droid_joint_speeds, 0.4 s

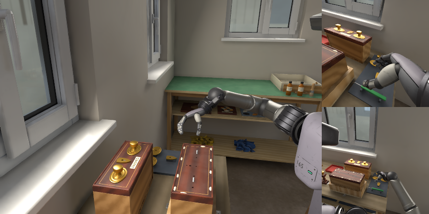R joints 122 110 74 126 -89 -57 50, 419 -299 167, 22 58 -79, 94 -35 0, 54, tips 13 6 105, 18 71 106, 3 74 105, -10 74 102. Torso joints 681. Base. Camera 676 578 603, -14 -93 -34, -99 15 0

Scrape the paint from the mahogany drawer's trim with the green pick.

[-0.17, 0.04, -0.35, -0.01, -0.23, 0.41, -0.07, 0.62, 0.001, 0.018, -0.002, 0.000, -0.016, -0.001, 0.000, -0.009, -0.001, 0.000, -0.015, 0.000, 0.000, 0.000, 0.000, 0.000]
